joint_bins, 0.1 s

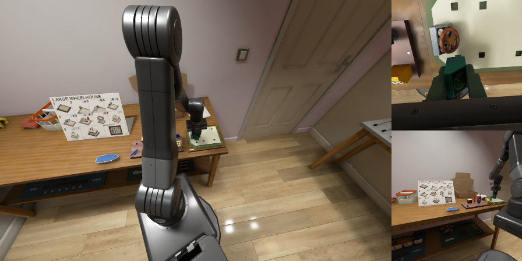R joints 38 36 107 1 37 -19, 327 -292 92, 0 1 -100, -34 -94 -1, 26. Torso joints 478. Base. Camera -102 -41 716, 56 -33 -76, -50 -87 0

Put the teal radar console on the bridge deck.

128 131 129 128 125 128 0 128 128 128 128
